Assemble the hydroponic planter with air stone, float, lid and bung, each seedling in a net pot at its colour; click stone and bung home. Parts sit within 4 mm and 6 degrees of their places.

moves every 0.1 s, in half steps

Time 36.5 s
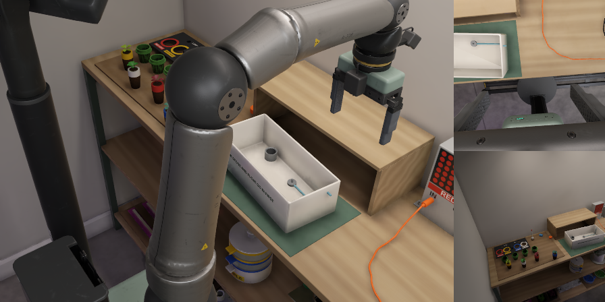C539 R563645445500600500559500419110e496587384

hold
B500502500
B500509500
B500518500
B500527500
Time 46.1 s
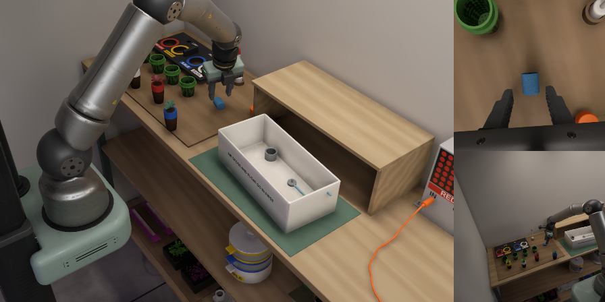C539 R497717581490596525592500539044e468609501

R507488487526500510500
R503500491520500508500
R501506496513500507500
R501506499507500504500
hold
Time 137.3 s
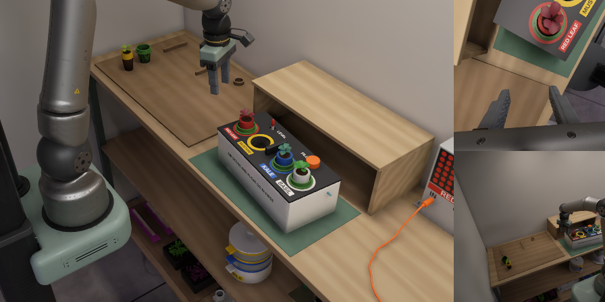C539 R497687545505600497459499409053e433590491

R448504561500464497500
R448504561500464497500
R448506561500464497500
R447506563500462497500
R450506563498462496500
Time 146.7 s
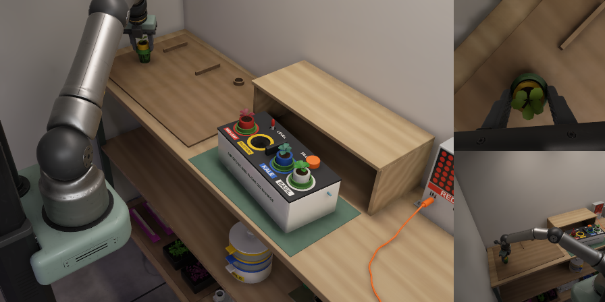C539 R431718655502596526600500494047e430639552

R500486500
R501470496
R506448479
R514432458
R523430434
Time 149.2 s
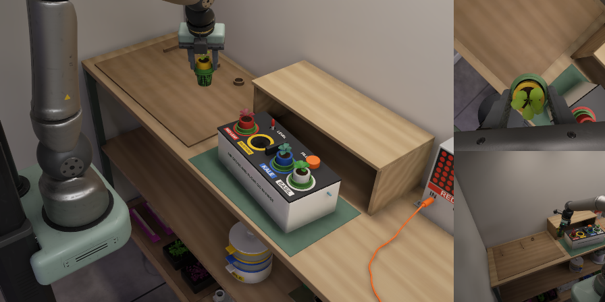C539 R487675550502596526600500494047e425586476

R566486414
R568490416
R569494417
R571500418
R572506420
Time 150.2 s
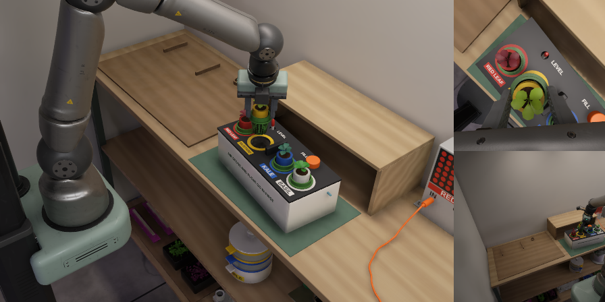C539 R523685509501597526600500494047e442590474

R507538493
R500518500
hold
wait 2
R500500500
R500502500
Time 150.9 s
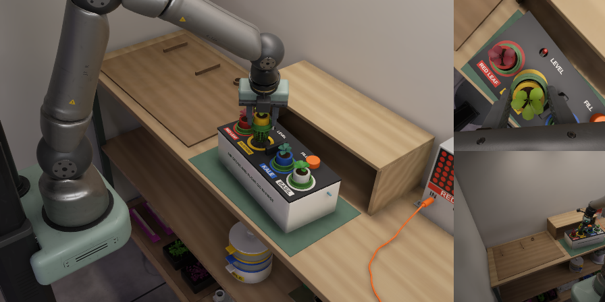C539 R524690508502597526600500494047e445591475

R500510500
R500518500
R500532500
R499542499
R500544500
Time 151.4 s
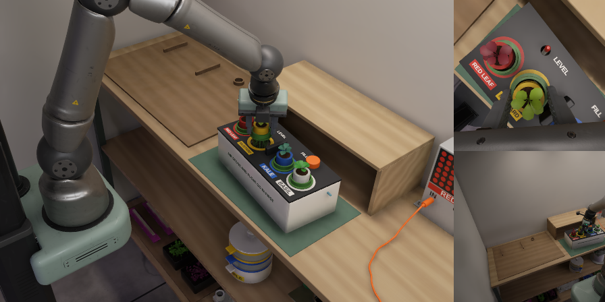C539 R524698508502597526600500494047e448592475

R500536500
R500528500
R500518500
hold
R501502499500500500509
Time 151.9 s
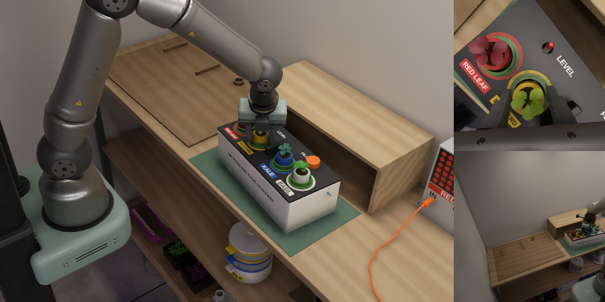C539 R524703508502597526600500494047e451593476

hold
R500500500
hold
R500498500
R500486500
R500470500500500500519
R500454500
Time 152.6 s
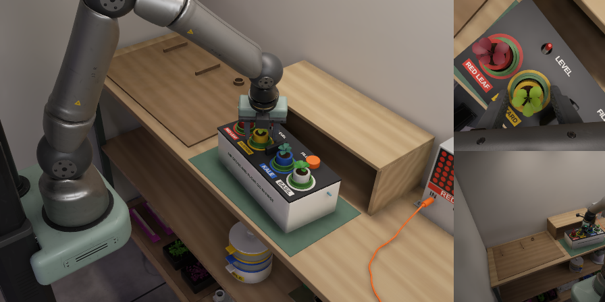C539 R524700508502597526600500494058e450592476

R499444499499504501500
R498440496496516502500
R498440490494526500500
R494440483493532502500
R493438475493536502500
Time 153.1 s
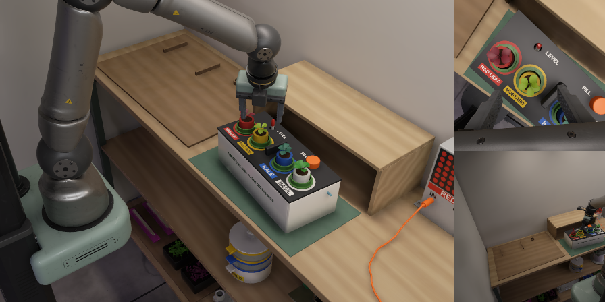C539 R523685507505597522598500480075e440589474

R492438471493536502500
R490442466492536503500
R489446462493536504500
R490454464494532503500
R492468471496522502500
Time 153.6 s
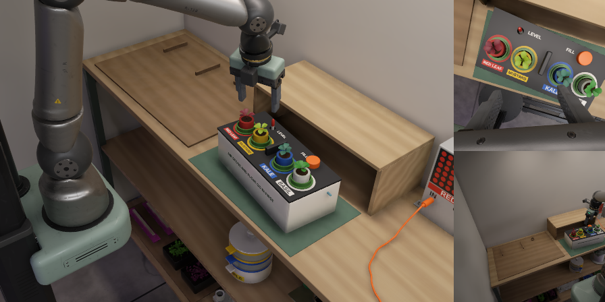C539 R520668497509599513584500445075e430587471

R495480482497514503500
hold
hold
R500500500
hold
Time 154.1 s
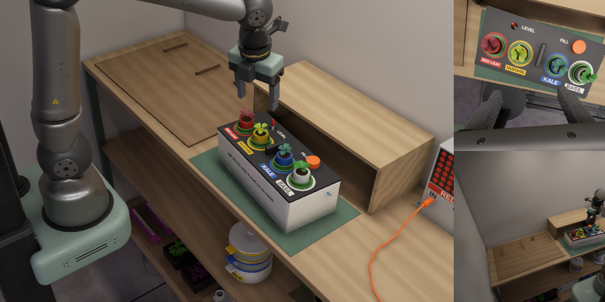C539 R520665494508599511580500440075e428587471

hold
hold
hold
hold
hold
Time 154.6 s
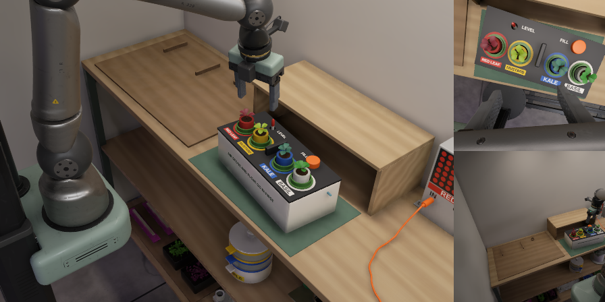C539 R520665494508599511580500440075e428587471

done
